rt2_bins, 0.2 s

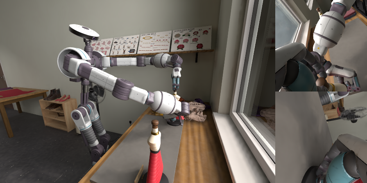R 764 -92 853, 22 63 -74, -94 34 1, 0, tips 20 48 152, 26 65 155, 9 55 85. L 797 -57 1138, 1 -1 -100, 2 100 -1, 17, tips 21 -40 153, 33 -77 154, 8 -77 154. Base. Camera 639 -1113 1378, -14 96 -25, 99 14 -4

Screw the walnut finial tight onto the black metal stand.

0 128 128 128 128 128 128 255 128 128 128 128 128 128 128 128 128 128 128 129 128 127 58 250 128 128 128 128 128 128 128 128 128 128 128 128
